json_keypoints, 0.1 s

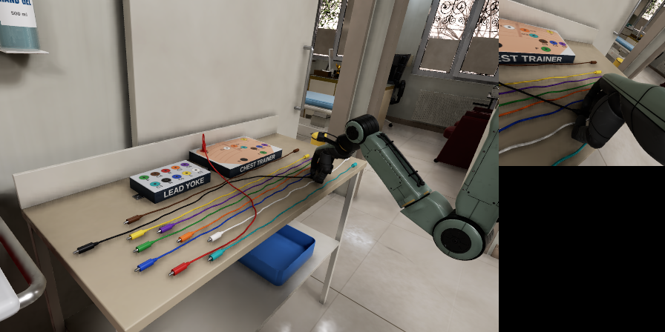R 528 41 -1, 11 18 -98, 85 -52 0, 10, tips 23 36 128, 23 79 130, 8 52 89, -14 48 79. Base. Camera -114 749 424, 76 -52 -40, -53 -85 9
{"arm": {"points": [514.5, 19.2, 116.1, 514.9, 48.7, -1.2, 540.9, 32.9, -1.2], "thumb": [22.5, 35.7, 127.6], "index": [23.2, 78.5, 130.0], "middle": [8.1, 52.0, 89.3], "ring": [-13.7, 48.5, 79.3]}, "base": [0.0, 0.0, 0.000]}

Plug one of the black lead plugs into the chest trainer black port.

{"arm": {"points": [514.2, 19.8, 115.1, 513.1, 50.2, -2.2, 542.2, 32.5, -2.1], "thumb": [21.5, 31.8, 129.6], "index": [22.8, 78.6, 129.9], "middle": [8.1, 52.2, 89.7], "ring": [-13.7, 48.5, 79.4]}}
